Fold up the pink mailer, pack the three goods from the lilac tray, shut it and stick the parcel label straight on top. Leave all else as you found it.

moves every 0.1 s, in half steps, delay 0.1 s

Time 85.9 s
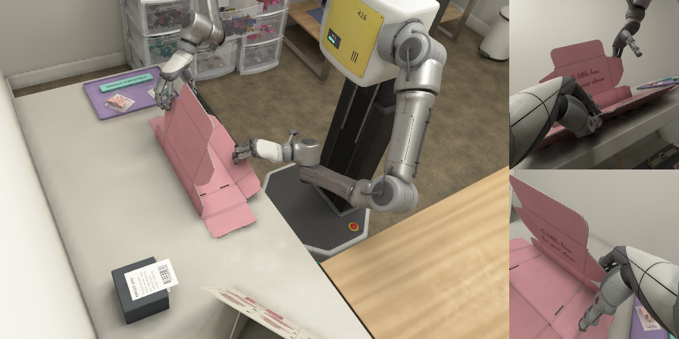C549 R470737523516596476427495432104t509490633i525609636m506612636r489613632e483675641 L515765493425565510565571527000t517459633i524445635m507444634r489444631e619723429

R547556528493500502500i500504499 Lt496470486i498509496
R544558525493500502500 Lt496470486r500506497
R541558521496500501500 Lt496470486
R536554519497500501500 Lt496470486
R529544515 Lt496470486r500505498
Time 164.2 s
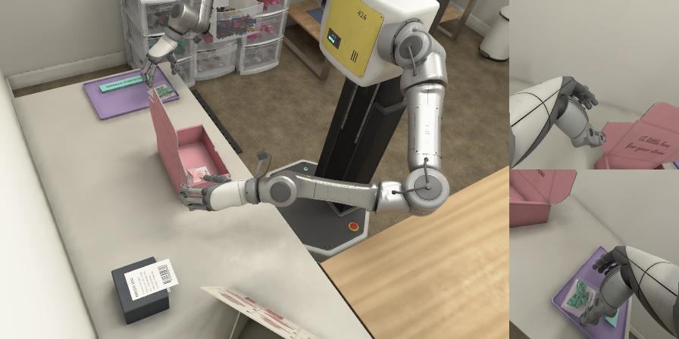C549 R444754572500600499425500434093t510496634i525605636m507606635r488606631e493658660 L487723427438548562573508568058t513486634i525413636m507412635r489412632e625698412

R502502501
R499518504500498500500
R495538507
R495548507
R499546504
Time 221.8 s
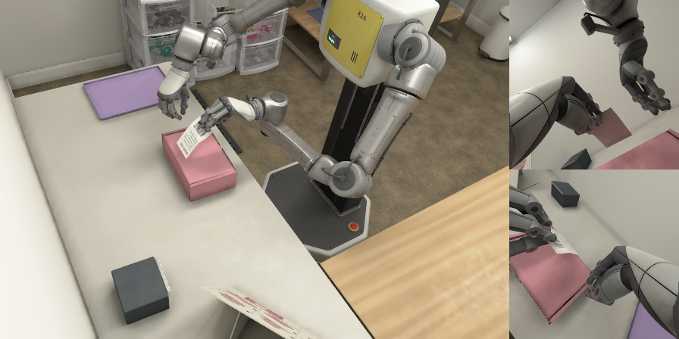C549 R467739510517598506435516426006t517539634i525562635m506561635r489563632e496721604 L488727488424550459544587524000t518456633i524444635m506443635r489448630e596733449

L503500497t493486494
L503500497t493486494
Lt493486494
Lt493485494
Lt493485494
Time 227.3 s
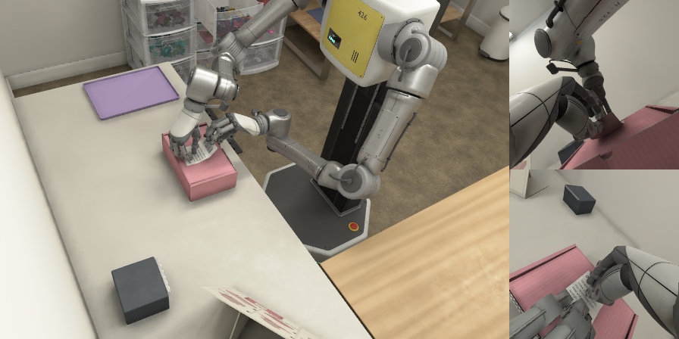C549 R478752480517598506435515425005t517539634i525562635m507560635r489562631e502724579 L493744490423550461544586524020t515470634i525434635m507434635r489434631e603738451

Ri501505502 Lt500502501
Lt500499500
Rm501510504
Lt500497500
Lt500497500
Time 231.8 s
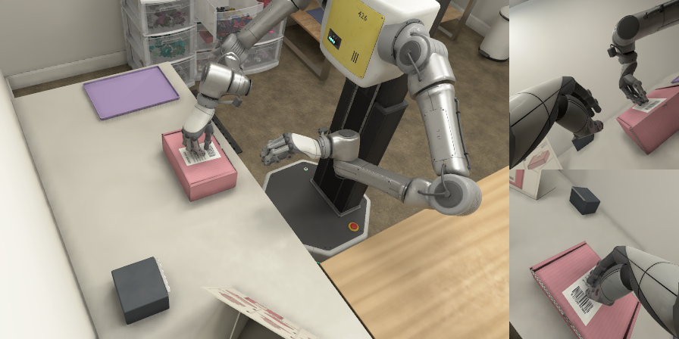C549 R488752484517598506435516426007t517539634i525562635m506562635r489562631e505728584 L536734464425564483563577514016t516466635i525434636m507434635r489433631e648701415

hold
R502508505
R502506505m500501501
R504490506
R508472507
R519464513m500501501
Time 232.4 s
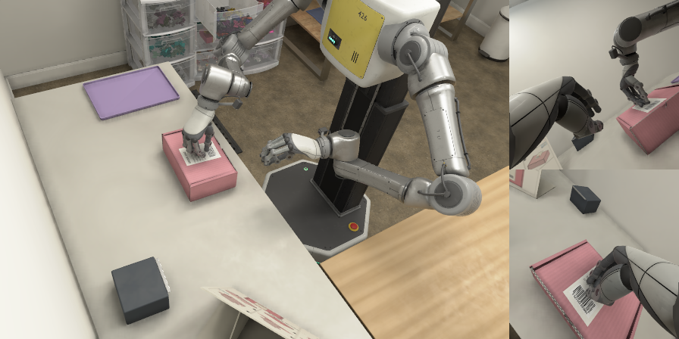C549 R488751484517598506435516426006t517539634i525562635m506562635r489562631e505727583 L536734464425564483563577515016t516466635i525434636m507434635r489433631e648701415

R531474520
R535496521
R534518519m500499499
R521530512
R510532508
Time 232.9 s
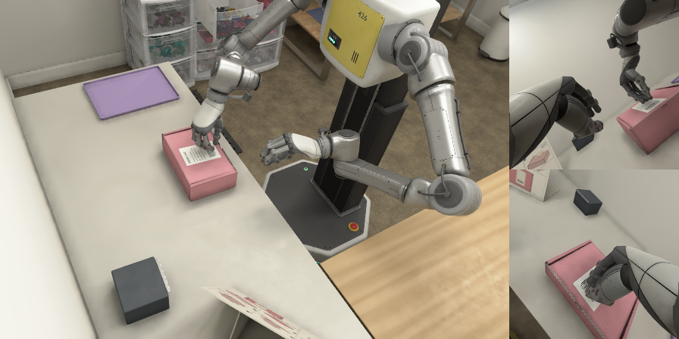C549 R496750488517598506435515426007t517539634i525562635m506562635r489562631e508731587 L536734464425564483563577514016t516466635i525434636m507434635r489433631e648701415

R503520503
hold
R501506504m500502501
hold
hold
R501484504t499496500i500505501m500507502r500504500e488490498 Lt500503500i499497500m500497501r499497500
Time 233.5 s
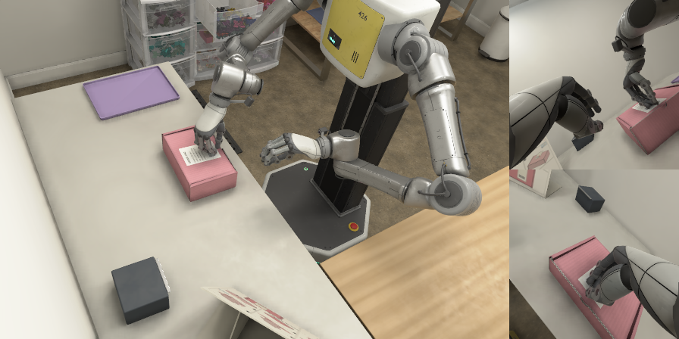C549 R496752489517598506435515425006t517539634i525562635m506561635r489562631e508732587 L536734464425564483563577514016t516466635i525434636m507434635r489433631e648701415

R497462509500500500500t499493500i500510501m500512502r500508500 Lt499506500i499493500m500493501r499494500
R483450530497500503500t498490500i500511500m500512500r500510500 L501496503t499509500i500490500m500490500r500491500
R471452556492500505500t498490500i500510499m500510499r500511500 Lt498510500i500489500m500489500r500490500
R461462573488502509500t498489500i500510500m500509500r500511500 Lt498511500i500489500m500489500r500489500
R455472582488502509500t498489500i500510500m500509500r500511500 Lt498511499i500489500m500489500r500489500
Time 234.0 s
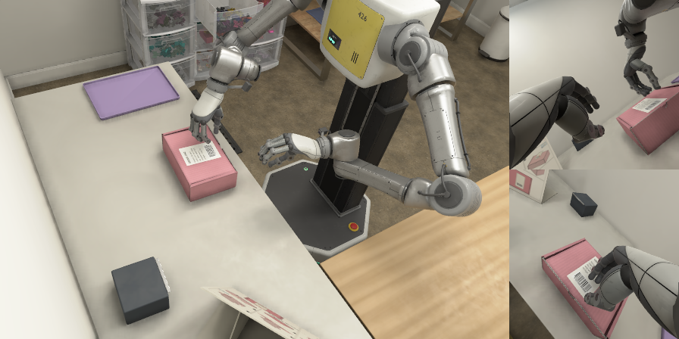C549 R490742498513599500434509425034t514526634i525576635m506577635r489576631e504730597 L536734464425564483563577514042t514478635i525420636m507420636r489420631e648701415

R453478583488502509500t498489500i500511500m500510500r500511500 Lt499509500i500491500m500491500r500491500
R453478583488502509500t499491500i500509500m500509500r500509500 Lt499506500i500495500
R453478583490502509500
R453478583490500509500
R457478578488500509500
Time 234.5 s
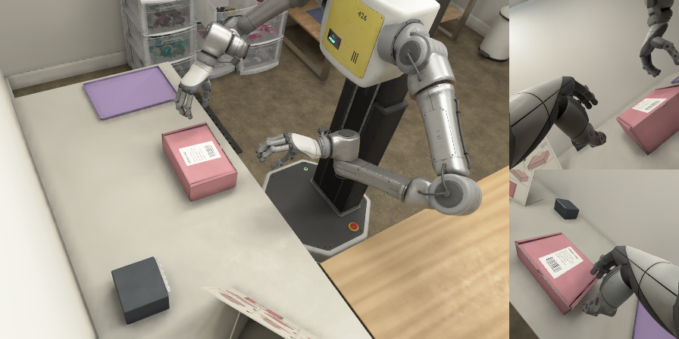C549 R477737520504599490433495426058t513514634i525588636m506589636r489589631e505728621 L536734464425564483563577514060t512487634i525412636m507411636r489411631e648701415

R461480571488502509500
R467484561491502507500
R474488548494502506500
R485492529
hold
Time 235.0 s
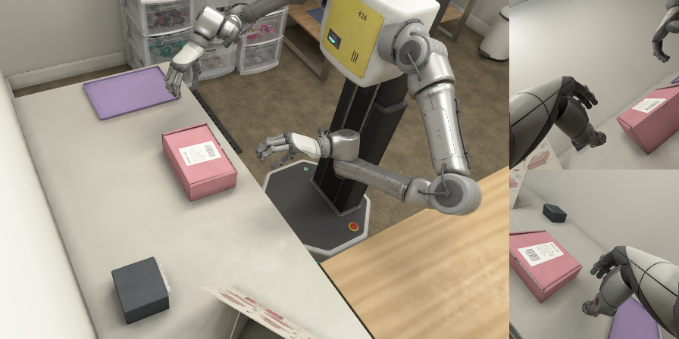C549 R469733533499598482433486427059t512514634i525588636m506589636r489589631e509726637 L536734464425564483563577514060t512487634i525412636m507411636r489411631e648701415

hold
hold
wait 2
L503498503
hold
hold
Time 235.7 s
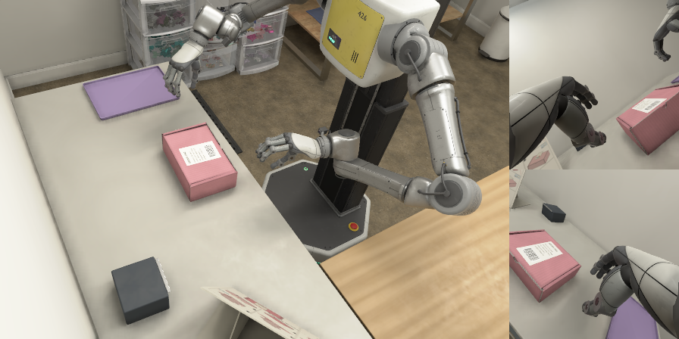C549 R469733533499598483433486427059t512514634i525588636m506589636r489589631e509726637 L536734464425564483563577514060t512487634i525412636m507411636r489411631e648701415

hold
hold
hold
hold
hold
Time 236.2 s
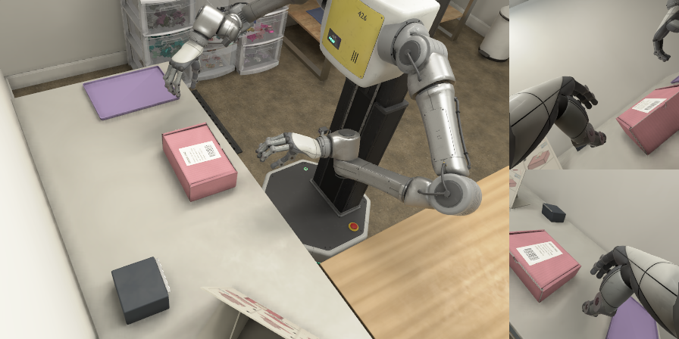C549 R469733533499598483433486427059t512514634i525588636m506589636r489589631e509726637 L536734464425564483563577514060t512487634i525412636m507411636r489411631e648701415

hold
hold
hold
hold
hold
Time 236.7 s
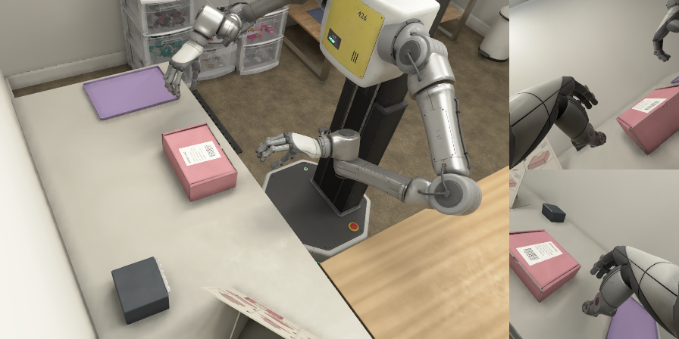C549 R469733533499598483433486427059t512514634i525588636m506589636r489589631e509726637 L536734464425564483563577514060t512487634i525412636m507411636r489411631e648701415

done
